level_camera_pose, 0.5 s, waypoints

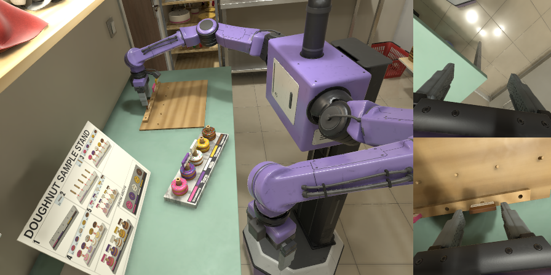R -361 705 1139, 1 100 0, -4 0 -100, 64. L 81 609 321, 0 100 0, 51 0 -86, 94. Base. Camera 780, -6 65 76, 100 10 0
R410676535501600500496500400064 L520652330500600500551500414094 B500500500

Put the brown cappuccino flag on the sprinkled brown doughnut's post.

R410683534500600500496500400064
